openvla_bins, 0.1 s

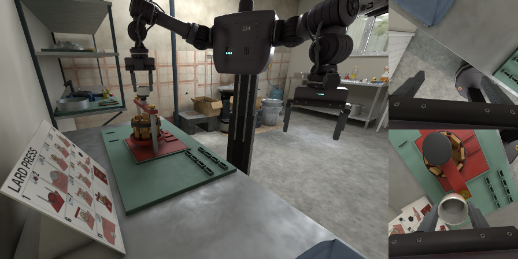R -213 -171 748, 0 93 37, 99 -4 10, 54. L 323 4 501, 0 93 37, -88 -17 45, 110. Base. Camera 451, 0 -93 -36

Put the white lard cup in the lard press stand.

142 130 145 128 154 138 119 128 128 128 128 128 128 255 128 128 128
